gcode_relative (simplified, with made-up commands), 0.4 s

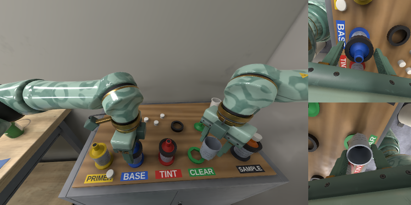R 347 -202 105, -5 7 -100, -85 -53 1, 50. L 358 54 94, 0 0 -100, 99 -16 0, 69. Base. Camera 180 -4 420, 79 -4 -62, -6 -100 0

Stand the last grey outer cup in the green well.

T1 G91 G1 X7.9 Y23.4 Z-7.3 A0.1 B0.2 C0.5 S40.7
T2 G91 G1 X-0.5 Y0.4 Z-0.1 A0.0 B0.2 C44.6 S68.5
